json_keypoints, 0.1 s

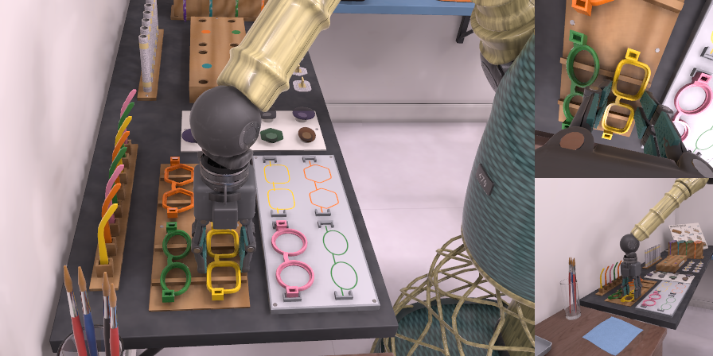R 668 155 25, 0 0 -100, -100 1 0, 49. Camera 695 738 640, -11 -77 -63, -99 9 6
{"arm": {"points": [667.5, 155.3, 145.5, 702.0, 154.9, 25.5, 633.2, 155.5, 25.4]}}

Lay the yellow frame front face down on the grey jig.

{"arm": {"points": [664.3, 150.2, 165.6, 696.2, 149.9, 45.6, 632.7, 150.5, 45.5]}}
